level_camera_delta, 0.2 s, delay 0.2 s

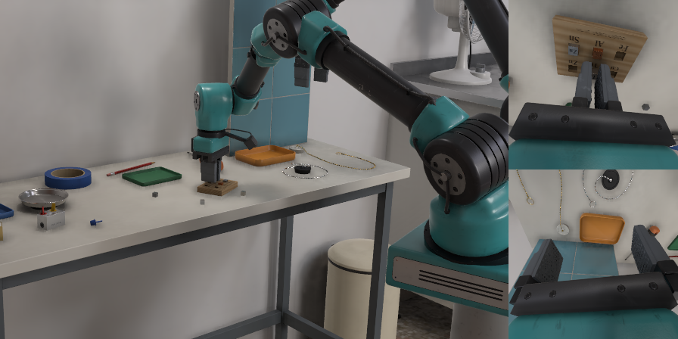R 165 380 2214, 0 100 0, -53 0 -85, 94. L -85 592 1995, 0 100 0, -41 0 -91, 9. Camera 622, 1 27 96, 100 -4 0

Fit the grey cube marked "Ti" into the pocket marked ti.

L500502500500500500515
